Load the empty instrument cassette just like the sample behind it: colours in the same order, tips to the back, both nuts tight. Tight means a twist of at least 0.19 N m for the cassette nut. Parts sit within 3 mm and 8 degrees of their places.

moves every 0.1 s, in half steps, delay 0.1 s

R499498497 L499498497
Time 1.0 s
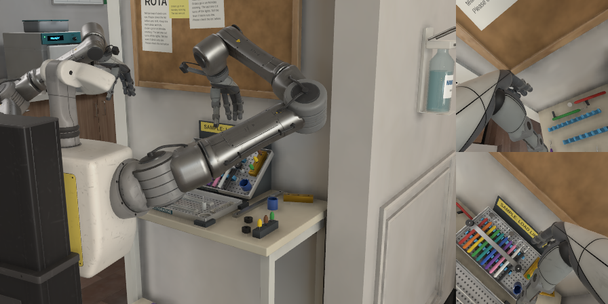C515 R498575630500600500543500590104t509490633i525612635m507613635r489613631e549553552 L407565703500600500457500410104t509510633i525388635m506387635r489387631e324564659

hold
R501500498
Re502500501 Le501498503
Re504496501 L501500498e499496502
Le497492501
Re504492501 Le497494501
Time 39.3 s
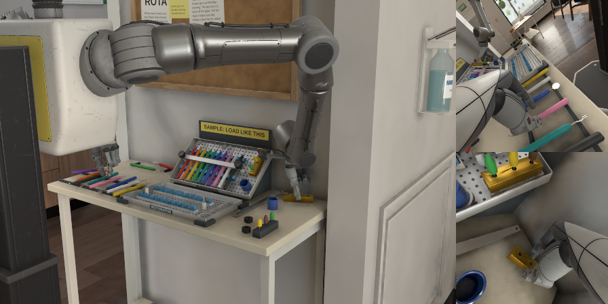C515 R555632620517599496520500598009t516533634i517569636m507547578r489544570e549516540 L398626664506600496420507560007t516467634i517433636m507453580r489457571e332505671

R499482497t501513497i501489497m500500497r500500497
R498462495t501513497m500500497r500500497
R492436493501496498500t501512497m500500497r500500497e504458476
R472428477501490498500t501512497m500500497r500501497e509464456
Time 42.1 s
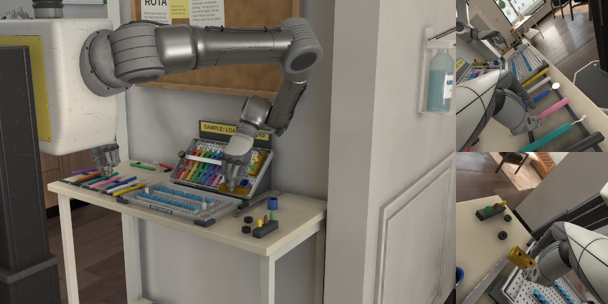C515 R505617600482598506471501404009t516533634i516568636m507548568r489546560e539515562 L398626664506600496420507560007t516467634i517433636m507453580r489457571e332505671

R482500509499406497500t500512497
R482500509499406497500t500512497
R482504509499406496500t499512497e443478565
R484518509499410496500t499512497e442488562
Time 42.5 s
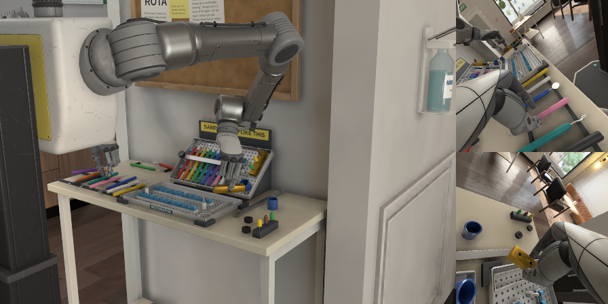C515 R502617601482598495529501404009t516533634i516568635m507548568r489546560e532513572 L398626664506600495420507560007t516467634i517433636m507453580r489457571e332505671

R484542509499420497500t499512497
R487550506501438498500t499512497
R493544502501462498500t499512497
R498526499501482498500t499512497
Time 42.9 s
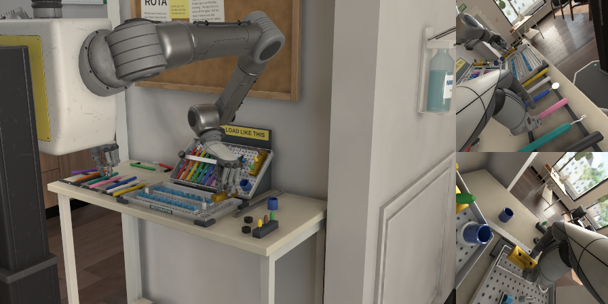C515 R499625603488598486576500435009t516533634i516568635m507548568r489546560e522513582 L398626664506600495420507560007t516467634i517433636m507453580r489457571e332505671

Rt499512497
Rt499512496
Rt499512496
Rt499512496
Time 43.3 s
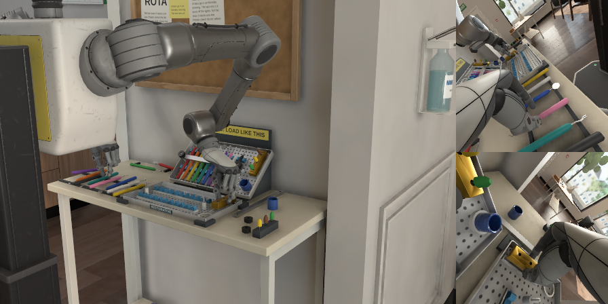C515 R499628603490598485581500441009t516533634i516568636m507548568r489546560e520516584 L398626664506600496420507560007t516467634i517433636m507453580r489457571e332505671

Rt499512497
Rt499512497
R503500497t499512497
Rt499512497
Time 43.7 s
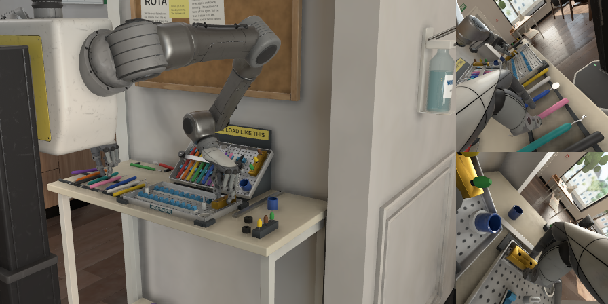C515 R499628603490598486581500441009t516533634i516568635m507548568r489546560e520516584 L398626664506600496420507560007t516467634i517433636m507453580r489457571e332505671

Rt499512497
Rt499512497
Rt499512497
Rt499512497
R499500496502500501500t499512496
R500504494t499512496
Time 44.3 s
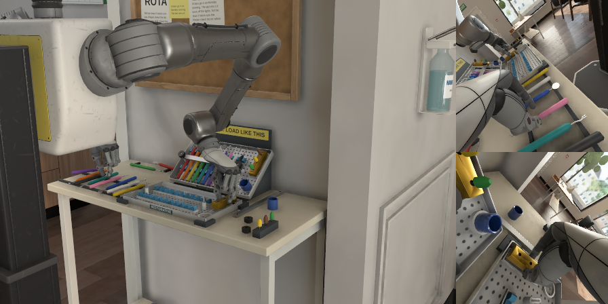C515 R499628603490598486581500441009t516533634i516568635m507548568r489546560e520516584 L398626664506600496420507560007t516467634i517433636m507453580r489457571e332505671

R500508494502502501500t499512496
R499510496t498512497i502488497
R499508497t498512497
R501508496t499512497i502489497
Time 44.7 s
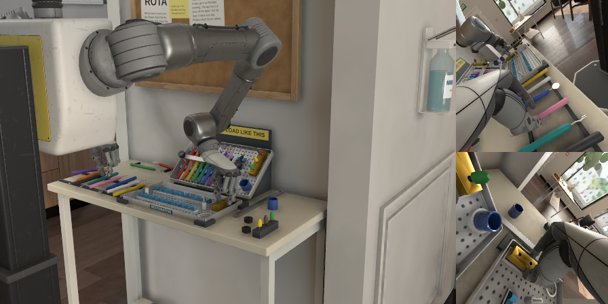C515 R499630603489599487580501440009t516533634i516568635m507548568r489546560e520517584 L398626664506600496420507560007t516467634i517433636m507453580r489457571e332505671

R501504496t499513497
Rt499513497i502490497
Rt499513496
Rt498513496
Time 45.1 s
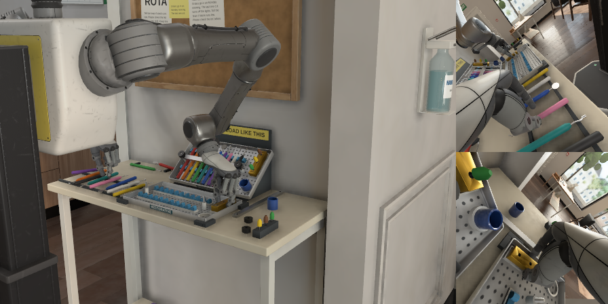C515 R498631603489599487580500440009t516532634i517567635m507548568r489546560e520518584 L398626664506600496420507560007t516467634i517433636m507453580r489457571e332505671

Rt499510497i501493498
Rt499503499i500498499
Rt500500501i500501500
R501502496t500499500
Ri500502501
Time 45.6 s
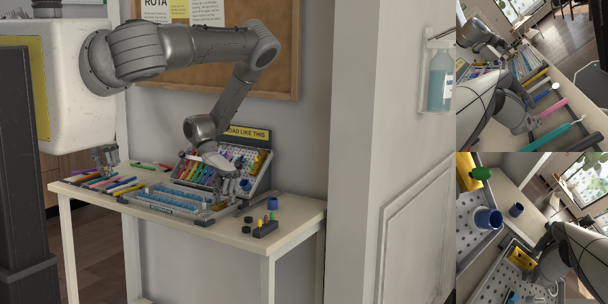C515 R499631603490599487580500440012t515530635i517567635m507548568r489546560e520518584 L398626664506600495420507560007t516467634i517433636m507453580r489457571e332505671

Rt500500499i500503500
Rt500498499i500505500
Rt500497499i500507500
Rt500497500i500508501
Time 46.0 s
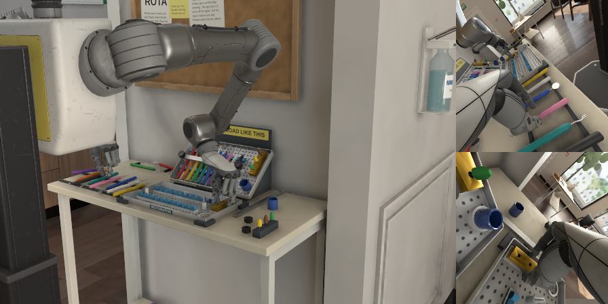C515 R498631603489599487580500440013t515528634i517567634m507548568r489546560e520518584 L398626664506600496420507560007t516467634i517433636m507453580r489457571e332505671

Rt500499500i500509501
R503500497i499509502
R503492497i499510502
R503482497i499510502
R508460496
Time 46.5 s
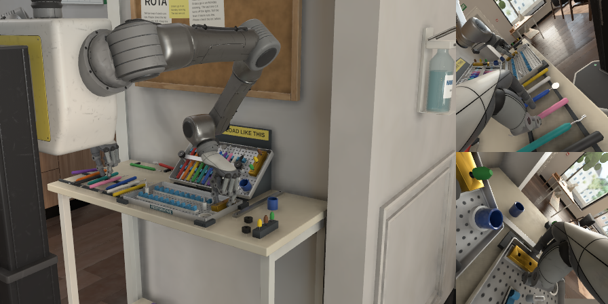C515 R498631603489599487580501440017t515526634i517570635m507548568r489546560e520517584 L398626664506600495420507560007t516467634i517433636m507453580r489457571e332505671

R518442496i499508501
R543446498503506499500i500501500m500499502r500499502
R571464502503516497500t500501500i500495499m500499506r500499506
R607482503507534492500t500502500m500498508r500499507
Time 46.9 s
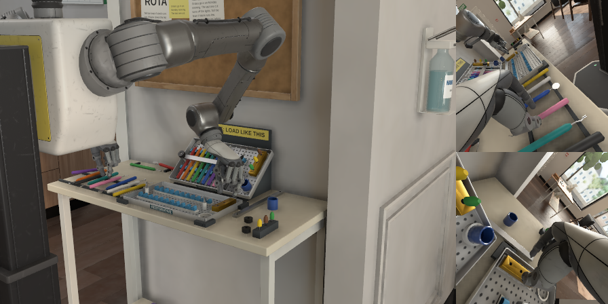C515 R503621603490599488579501439021t515527634i516579636m507548568r489546560e524510580 L398626664506600495420507560007t516467634i517433636m507453580r489457571e332505671

R628494504510550489500m500499508r500499506
R618504503512556485500i500498500m500500503r500499505
R593508501510554484500m500500502r500499504e517520481
R555514500507538487500m500500502e506522494
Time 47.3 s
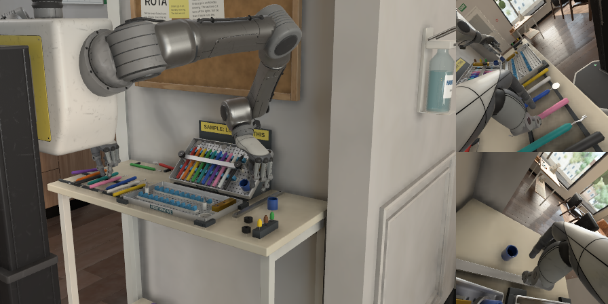C515 R526620605494600496557500418015t515528634i517574635m507546577r489544569e532510571 L398626664506600496420507560007t516467634i517433636m507453580r489457571e332505671

R526516498505520493500
R509512499501508496500m500501502
hold
hold
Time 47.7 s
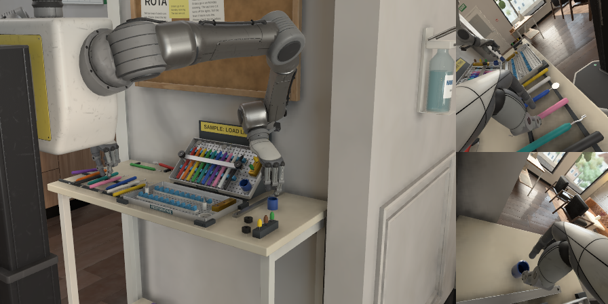C515 R534623605500600499540500408015t515528634i517573635m507546579r489544571e533513570 L398626664506600496420507560007t516467634i517433636m507453580r489457571e332505671

Rm499500501
R499500496t500498500i500503500
R499508496t499494500i500506500
R499516497t499493500i500507500
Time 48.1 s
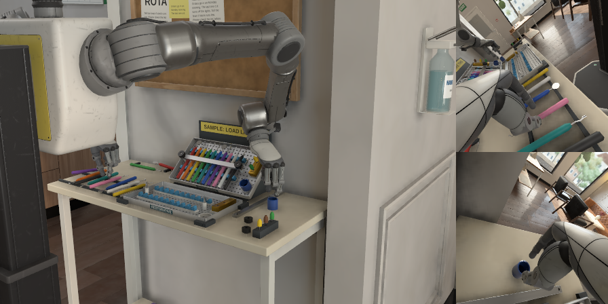C515 R534623605500600499540499408017t515527634i517574635m506547580r489544571e533513570 L398626664506600496420507560007t516467634i517433636m507453580r489457571e332505671

R501524498
R501528498
R501524496
R499516497
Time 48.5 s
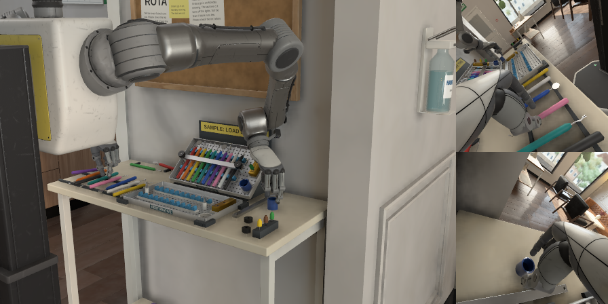C515 R534629605500600499540499408026t514521634i517580635m506547580r489544571e533518571 L398626664506600496420507560007t516467634i517433636m507453580r489457571e332505671

hold
hold
R501498496
hold
hold
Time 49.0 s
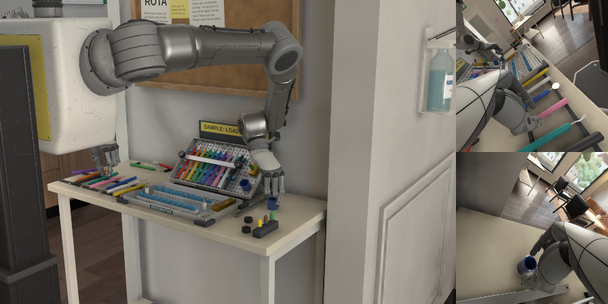C515 R534630605500600499540499408026t514521634i517580635m506547580r489544571e532519571 L398626664506600496420507560007t516467634i517433636m507453580r489457571e332505671

hold
Rt500504500i499497500
Rt501505500i500496500
Rt501505500i500496500
Rt501504500i500495500
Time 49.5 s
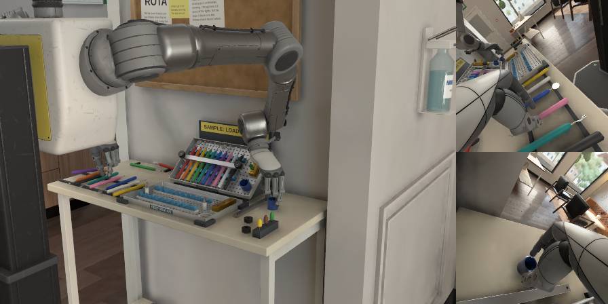C515 R534630605500600499540499408021t514525634i517578635m506547580r489544571e532519571 L398626664506600496420507560007t516467634i517433636m507453580r489457571e332505671

Rt501503500i500495500
Rt500503500i499495500
Rt501503500i500495500
Rt500501500i500499500
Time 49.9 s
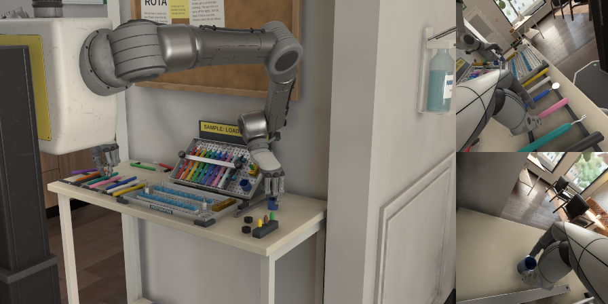C515 R534630605500600499540499408015t515528634i516573636m506547580r489544571e532519571 L398626664506600496420507560007t516467634i517433636m507453580r489457571e332505671

Rt500503499i500496499m500500499
Rt500507498i501491497m500500497r500500497
Rt500511498i501488497m500500496
Rt500511497r500500497
R499492497t501511498m500500497r500500497
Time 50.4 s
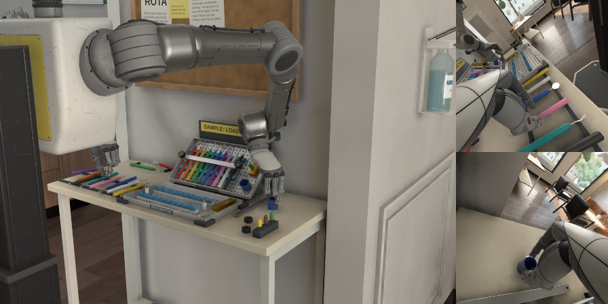C515 R534630605500600499540499408014t515529634i517571635m506547577r489544569e532519571 L398626664506600495420507560007t516467634i517433636m507453580r489457571e332505671

R499482497t500511497m500500497r500500497
R497466497502502501500t500511497m500500497r500500497
R494450494500508500500t500511497m500500497r500501497
R476452485500524500500t500511497m500500497r500501497
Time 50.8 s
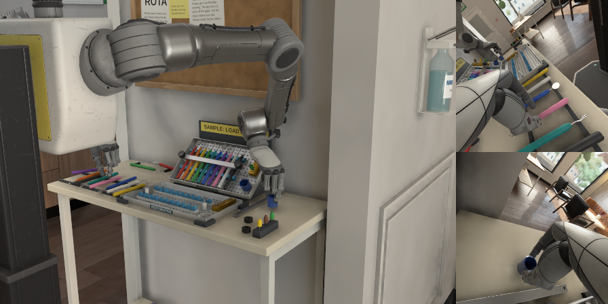C515 R534626605500600500539500408013t515529634i516571635m507547574r489544565e533516570 L398626664506600495420507560007t516467634i517433636m507453580r489457571e332505671

R451472476500544500500t500510497m500500497r500501497
R428490469500566500500t500510498m500500497
R414498461499582502500t500510498m500501498r500501498e515518482 L501498498e504502501
R405500456499590502500t500510498m500501498
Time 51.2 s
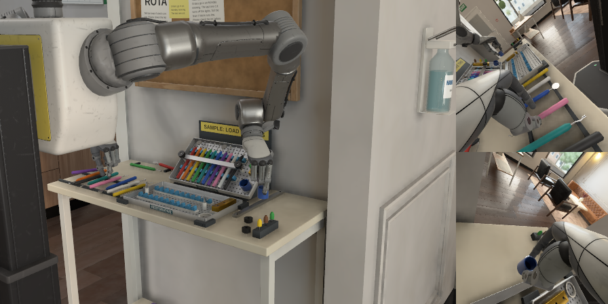C515 R525620602501600500511500401013t515529634i516571635m507547570r489545562e535513567 L398626664506600495420507560007t516467634i517433636m507453580r489457571e332505671

R401500455499592502500t500511497m500501499r499502499
R401500455499592502500t500511497m500501499
R401500455501594503500t500511497
R405506456501588504500t500510497
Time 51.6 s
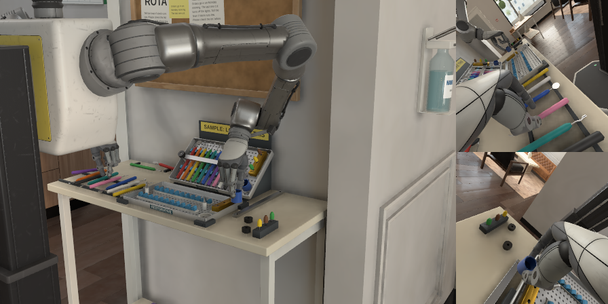C515 R505620594502600500450501414014t515529634i516571635m507548568r489547560e540515559 L398626664506600495420507560007t516467634i517433636m507453580r489457571e332505671

R416514462501580504500t500510498e527520448
R436522471501560504500t500510498
R460526482501538503500t500511498
R482524490501518503500t500511497
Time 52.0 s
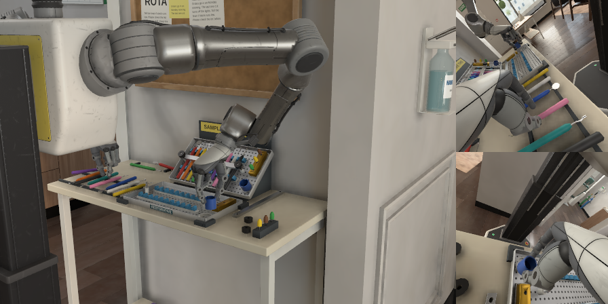C515 R488622586501600499412501453014t515529634i516571635m507549568r488547560e545518549 L398626664506600496420507560007t516467634i517433636m507453580r489457571e332505671

R494512494t500511497
R499502496501502503500t500511497
Rt500510497
Rt499510498
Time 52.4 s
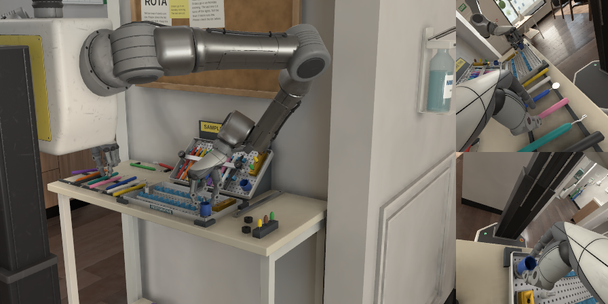C515 R486626585500600500408500460014t515530634i516571635m507549568r488547560e546521547 L398626664506600495420507560007t516467634i517433636m507453580r489457571e332505671

R499502497t499510498
R499506497t499510498
R499510497t499511497
R501512498t499511497
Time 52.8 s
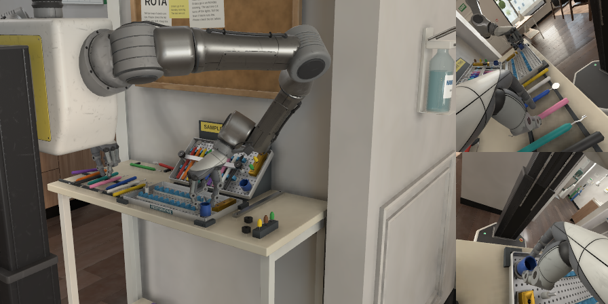C515 R485626585500600500408500460014t515529634i516571635m507549568r488547560e546521547 L398626664506600496420507560007t516467634i517433636m507453580r489457571e332505671

R501512498t499511497
R499510496t499510497
R499506496t499510497i502489497
Rt499510497
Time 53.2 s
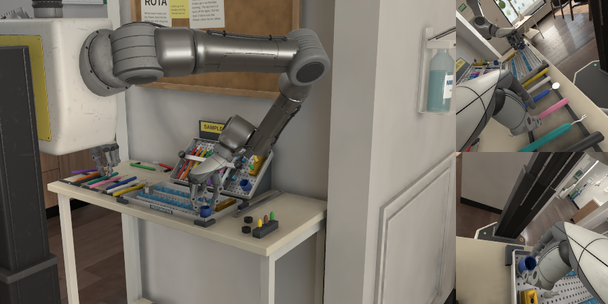C515 R485629585500600500408500460014t515529634i516571635m507549568r488547560e546523548 L398626664506600496420507560007t516467634i517433636m507453580r489457571e332505671

R501502498t499511498
Rt499511498
Rt499511498
Rt500506499i501495499
Rt500500499i500499500
Rt500499500i500501500
hold
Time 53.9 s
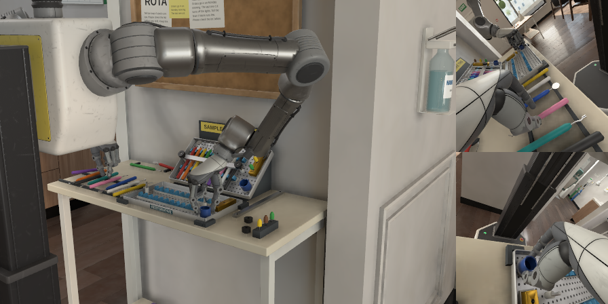C515 R485629585500600500408500460016t515528634i517572635m507549568r488547560e546524548 L398626664506600496420507560007t516467634i517433636m507453580r489457571e332505671

Rt500499500i500501500
Rt500499500i500501500
Rt500497500i500503500
Rt500498500i500502500
Ri500503500m500499504r500499503
Rt500499500m500499506r501497507
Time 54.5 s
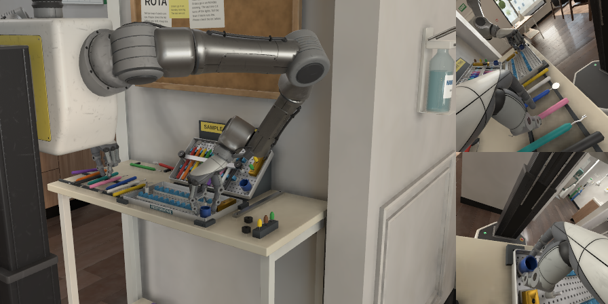C515 R486629585500600500408500460020t514525634i516575635m507549568r488547560e546524548 L398626664506600496420507560007t516467634i517433636m507453580r489457571e332505671

R501494498m500500506r501497507
R501486498i500501500m500500507r500498507
R501464498
R501436496498502499500m500499504r500500503
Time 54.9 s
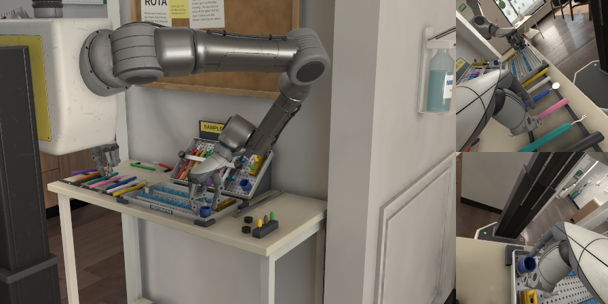C515 R486628585500600500408500460022t514525634i517577635m507548576r489543569e546523548 L398626664506600496420507560007t516467634i517433636m507453580r489457571e332505671

R512414496498510499500m500500502
R530406493500526500500m500500502
R556420492500546500500
R582446490499566502500
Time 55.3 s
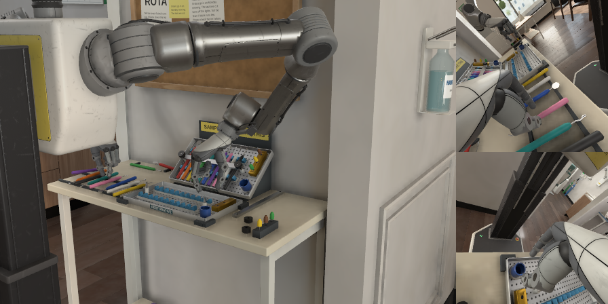C515 R490610585500600500404500472022t514525634i517578635m507547579r489544571e549512540 L398626664506600495420507560007t516467634i517433636m507453580r489457571e332505671

R599474490501582503500
R604492488502588501500
R599500488500584500500e503490399
R586502490500572500500
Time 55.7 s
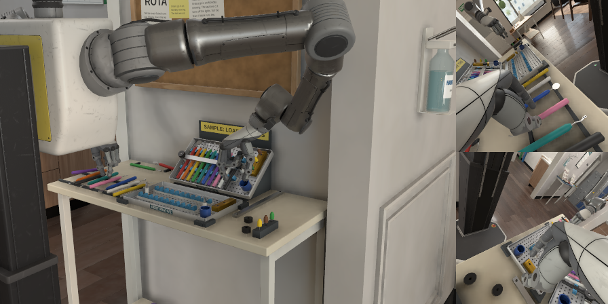C515 R509605583499600500404499528022t514525634i517578635m507547580r489544571e552506515 L398626664506600496420507560007t516467634i517433636m507453580r489457571e332505671

R564508493501554498500
R540516495501534498500
R518518496501516498500
hold
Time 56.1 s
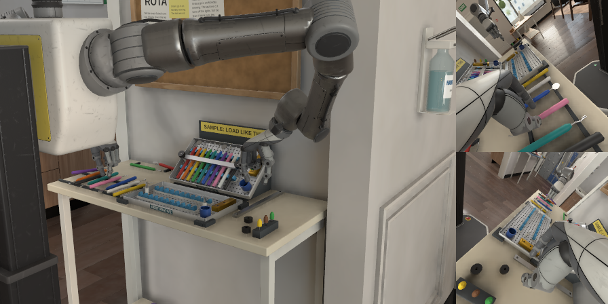C515 R521608582499600499419500558022t514525634i517578635m507547580r489544571e552506503 L398626664506600496420507560007t516467634i517433636m507453580r489457571e332505671

hold
hold
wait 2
R498498499
R497498501
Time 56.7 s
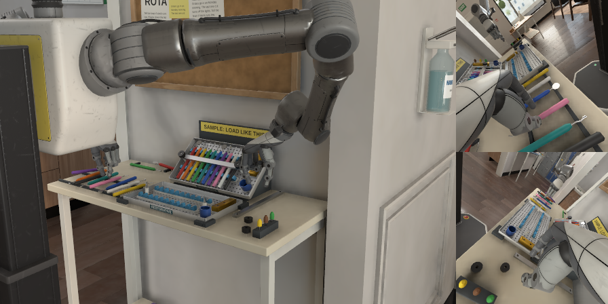C515 R521608582500600500419500559022t514525634i517578635m507547580r489544571e552506502 L398626664506600496420507560007t516467634i517433636m507453580r489457571e332505671

hold
hold
hold
L499506497t500501500i500499500
L499516497
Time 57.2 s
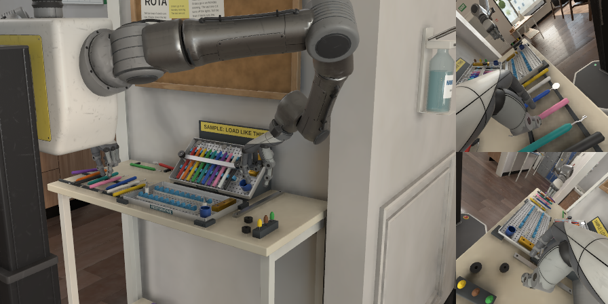C515 R521608582500600500419500559022t514525634i517578635m507547580r489544571e552506503 L398626664506600496420507560007t516467634i517433636m507453580r489457571e332505671

L499522497e503528503
L499524497e495530502
L498520499e497530501
L498512499e497516501
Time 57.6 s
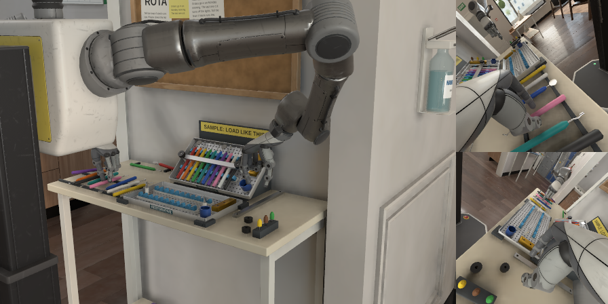C515 R521608583500600500419500559022t514525634i517578635m507547580r489544571e552506503 L398631663506600495420507560009t516467634i517432636m507453580r489457571e331511672

Le502514501
hold
hold
hold
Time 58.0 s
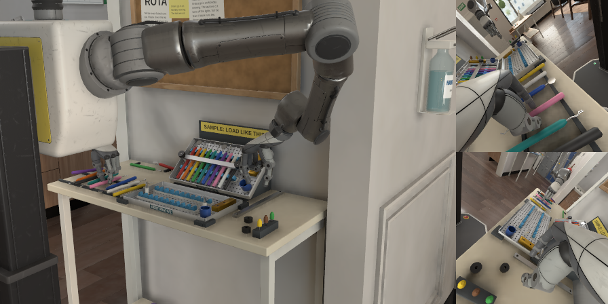C515 R521608582500600500419500559022t514525634i517578635m507547580r489544571e552507502 L398632663506600495420507560009t516468634i517432636m507453580r489457571e331512672

Lt500498500i500502500
Lt501495500i501505500
Li501505500
Lt501496500i501506500
Lt501496500i500505500
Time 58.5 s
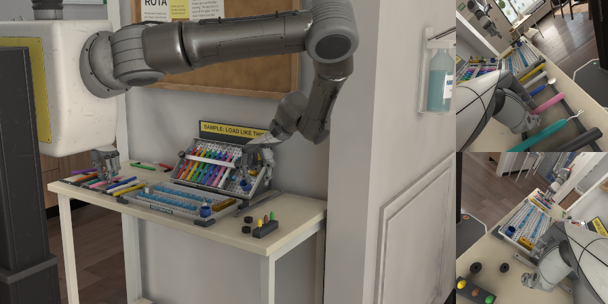C515 R521608582500600500419500559022t514525634i517578635m507547580r489544571e552507502 L398632664506600496420507560003t516464634i517436636m507453580r489457571e331512672

Lt500499500i500502499
Lt500495498i500506497m500500499r500500499
Lt501491497i502509496m500500496r500500497
Lt501488496i502511496
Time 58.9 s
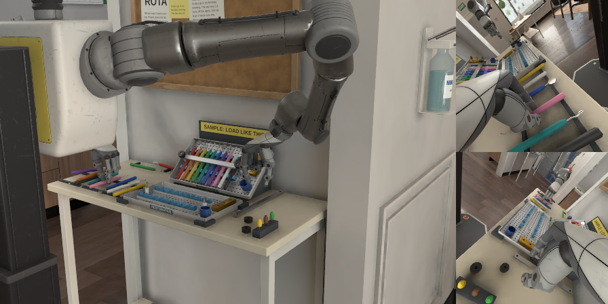C515 R521608582500600500419500559022t514525634i517578635m507547580r489544571e552507502 L398632663506600496420507560001t516463634i517438635m507453580r489457571e331512672

L499490497t501489497i502510497m500500497r500500497
L499476497t501489497m500500497r500500497e492486497
L503450497t501489497m500500497r500500497e482472492
L510430491t501490497m500500497r500499497e477464488
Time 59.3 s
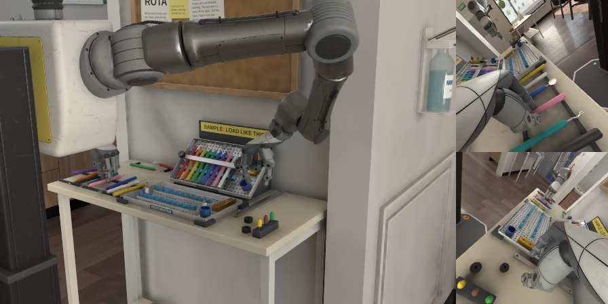C515 R521608582500600500419500559022t514525634i517578635m507547580r489544571e552506503 L398630663506600496420507560000t516462634i518439635m507452576r489456567e330511671

L530432475t501490496m500500497r500499497e484472490
R499498497 L552446459t501490496m500500497r500499497e506492500
L578470440t501490497m500500497r500499497e533516514
L595486429t501490497m500500497
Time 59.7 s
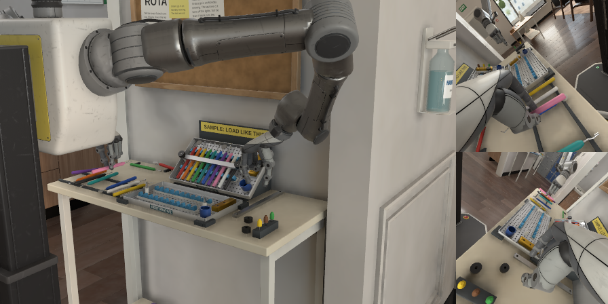C515 R521608582500600500419500559022t514525634i517578635m507547580r489544571e552506503 L404618659506600496420507560000t517462634i518439635m507452572r489455563e326505669

L604496420t501490497m500499497r500499498
L604498420t501490497r500499499
L604498420
L605498418
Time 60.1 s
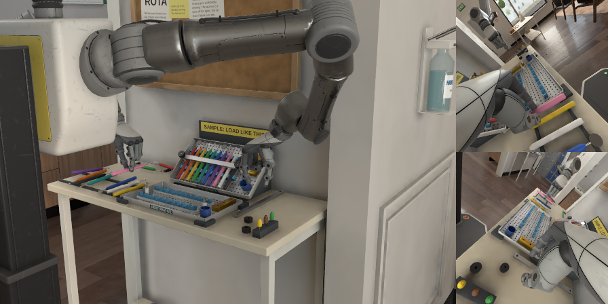C515 R521608582500600500419500559022t514525634i517578635m507547580r489544571e552506503 L425616644505600496420507560001t517462634i518439635m507451568r489454560e342509675

L605498418
L605498418
L602502421
L601510423
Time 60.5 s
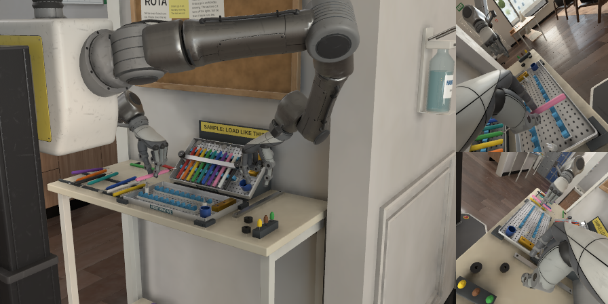C515 R521608582500600500419500559022t514525634i517578635m507547580r489544571e552506503 L447616627505600495420507560001t517462634i518439635m507451568r489454560e367512677

L592532431501498498500
L576550442
L547548461
L522534478
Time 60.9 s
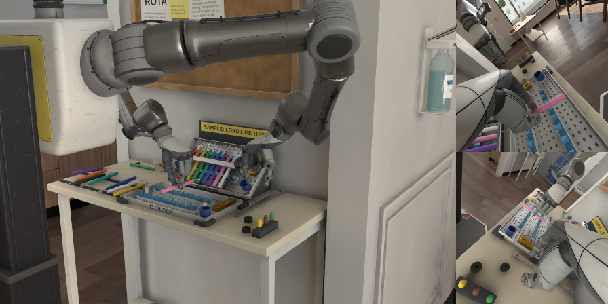C515 R522609582500600500419500559022t514525634i517578635m507547580r489544571e552506503 L466622613505600495420506559001t517462634i518439635m507451568r489454560e390520674

L506516494
L499506497
hold
hold
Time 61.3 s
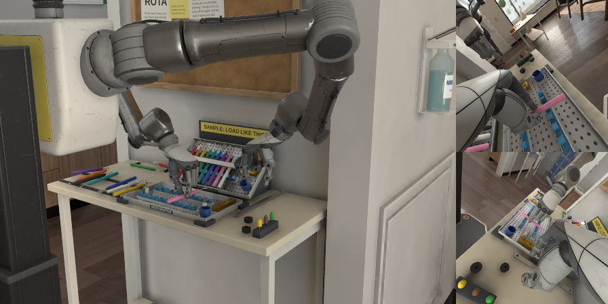C515 R521608582500600500419500559022t514525634i517578635m507547580r489544571e552506503 L469627610505600496420507559001t517462634i518439635m507451568r489454560e393526672

hold
hold
L497498503
hold
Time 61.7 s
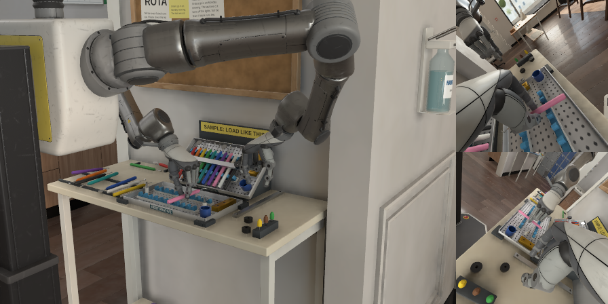C515 R522608582500600500419500559022t514525634i517578635m507547580r489544571e552506503 L469627610505600496420507559001t517462634i518439635m507451568r489454560e393526672

hold
hold
L496502499500496500500
L498504499501494498500
L498506499501494498500
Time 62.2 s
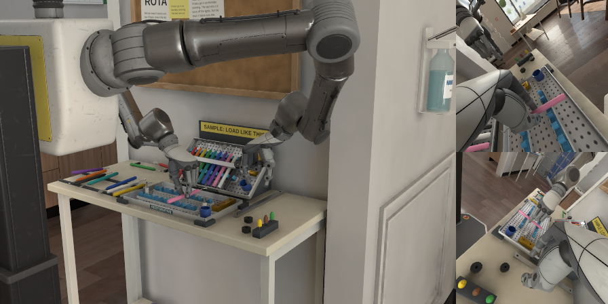C515 R521608582500600500419500559022t514525634i517578635m507547580r489544571e552506503 L469627610505600496419507558001t517462634i518439635m507451568r489454560e393527672

L499508497501494498500
L499512497
L498514499
L496512499
